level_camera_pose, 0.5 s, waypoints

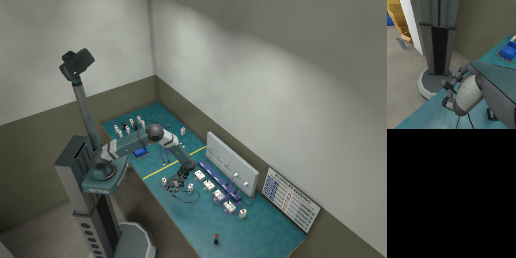R -125 1464 1088, -7 87 -50, -86 20 47, 4, tips 18 33 106, 19 59 108, 6 45 63. Base. Camera 1617, 1 65 76, 100 -1 0
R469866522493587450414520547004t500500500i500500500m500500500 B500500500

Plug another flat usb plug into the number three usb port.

R467872520486590460406500534000t500504498i501493496m500499500
